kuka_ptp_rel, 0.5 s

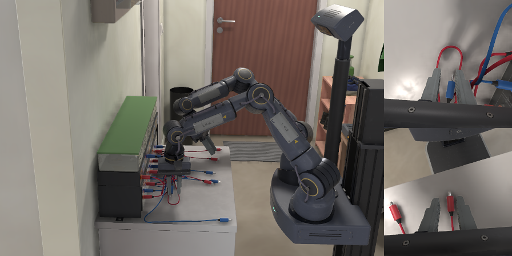R joints 27 48 51 83 -30 102 -132, 412 -182 44, -56 13 -82, 23 97 0, 25. L joints -43 57 -66 76 34 72 79, 555 161 36, 1 -4 -100, 99 11 0, 22. Torso joints 345. Base. Camera 471 1699 858, 1 -93 -36, -100 -2 1

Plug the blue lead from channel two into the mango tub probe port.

R: PTP_REL {A1 -0.04, A2 0.01, A3 0.01, A4 -0.07, A5 0.01, A6 0.05, A7 0.01}
L: PTP_REL {A1 1.16, A2 0.80, A3 1.29, A4 -2.68, A5 -0.39, A6 0.98, A7 -1.61}
